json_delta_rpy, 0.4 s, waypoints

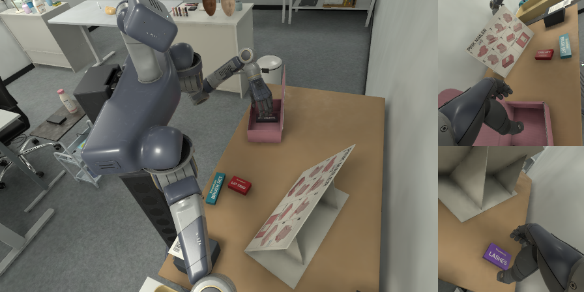R 487 -483 857, 0 0 -100, 46 89 0, 81, tips 15 -1 124, 21 95 125, 4 95 125, -13 95 122, -27 93 108. L 343 289 953, 0 0 -100, -34 94 0, 68, tips 15 -5 125, 20 -88 125, 4 -88 125, -12 -88 121, -27 -90 109. Base. Camera 261 -611 1694, -9 69 -72, 99 -1 -13

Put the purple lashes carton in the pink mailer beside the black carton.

{"right": {"position": {"x": 1.6, "y": 0.0, "z": -21.3}, "rotation": {"roll": -0.1, "pitch": -0.1, "yaw": -0.1}, "grip": 0.59, "thumb": {"thumb_x": 0.0, "thumb_y": 13.5, "thumb_z": 0.0}, "index": {"index_x": 0.0, "index_y": -13.6, "index_z": 0.0}, "middle": {"middle_x": 0.0, "middle_y": -12.4, "middle_z": 0.0}, "ring": {"ring_x": 0.0, "ring_y": -11.0, "ring_z": 0.0}, "little": {"little_x": -0.5, "little_y": -6.5, "little_z": 1.4}}, "left": {"position": {"x": -0.7, "y": 0.1, "z": 0.2}, "rotation": {"roll": -0.1, "pitch": -0.1, "yaw": 0.0}, "grip": 0.71, "thumb": {"thumb_x": -0.1, "thumb_y": 0.6, "thumb_z": 0.0}, "index": {"index_x": -0.1, "index_y": 0.2, "index_z": 0.0}, "middle": {"middle_x": 0.0, "middle_y": -0.2, "middle_z": 0.0}, "ring": {"ring_x": 0.1, "ring_y": 0.3, "ring_z": 0.0}, "little": {"little_x": -0.1, "little_y": -0.6, "little_z": -0.2}}, "base": {"forward": -0.1, "left": 0.1, "turn_left": 0.0}}
